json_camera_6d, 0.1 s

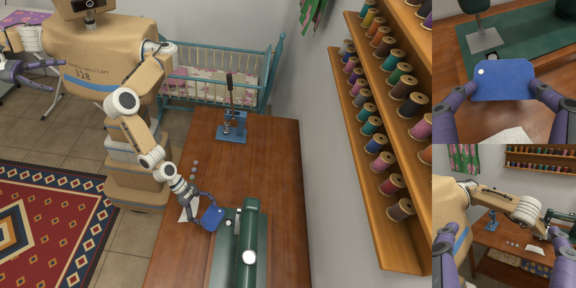R -508 -218 751, 97 2 26, 15 76 -63, 126, tips 0 -74 146, 0 74 147. L -32 267 912, 63 72 29, -51 67 -54, 76, tips 0 45 146, 0 -48 147. Camera 1737, 4 -60 -80
{"right": {"position": [-0.508, -0.218, 0.751], "rotation": [0.212, -0.649, -0.731, 0.152, 0.761, -0.631], "gripper": 0.126, "thumb": [0.000, -0.074, 0.146], "index": [0.000, 0.074, 0.147]}, "left": {"position": [-0.032, 0.267, 0.912], "rotation": [0.582, -0.192, -0.790, -0.510, 0.670, -0.539], "gripper": 0.076, "thumb": [0.000, 0.045, 0.146], "index": [0.000, -0.048, 0.147]}}

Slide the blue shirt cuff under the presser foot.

{"right": {"position": [-0.508, -0.218, 0.751], "rotation": [0.211, -0.648, -0.732, 0.152, 0.761, -0.630], "gripper": 0.126, "thumb": [0.000, -0.074, 0.146], "index": [0.000, 0.074, 0.147]}, "left": {"position": [-0.008, 0.264, 0.917], "rotation": [0.615, -0.250, -0.748, -0.395, 0.724, -0.566], "gripper": 0.061, "thumb": [0.000, 0.025, 0.143], "index": [0.000, -0.016, 0.142]}}
